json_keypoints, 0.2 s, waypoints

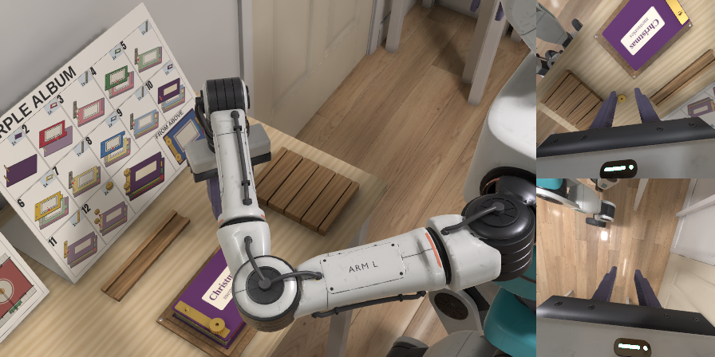R 320 -360 988, 0 0 -100, 100 5 0, 42. L 473 280 891, -1 1 -100, 53 85 0, 42. Base. Camera -36 867 1915, 37 -51 -77, -80 -59 0
{"right": {"points": [320.9, -360.5, 1108.4, 289.6, -362.1, 988.6, 351.2, -358.8, 988.3]}, "left": {"points": [474.0, 279.5, 1011.1, 489.6, 306.4, 891.1, 456.7, 253.8, 891.1]}, "base": [0.0, 0.0, 0.000]}

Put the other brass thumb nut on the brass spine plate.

{"right": {"points": [320.7, -360.5, 1108.6, 289.4, -361.9, 988.7, 351.0, -358.6, 988.5]}, "left": {"points": [486.7, 257.8, 997.1, 489.3, 289.7, 877.4, 483.3, 227.9, 876.9]}, "base": [-0.1, 0.0, 0.000]}
